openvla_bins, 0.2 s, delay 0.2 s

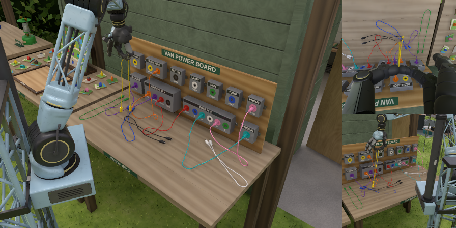R -239 -289 1506, 4 75 66, -67 -47 57, 0, tips 0 -10 158, 30 95 176, 0 8 161, -30 94 177. Base. Camera 985, 1 -84 -54

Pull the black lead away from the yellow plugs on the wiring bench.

128 128 128 128 128 128 0 128 128 128 128 128 128 128 128 128 128 128 128 128 128 128
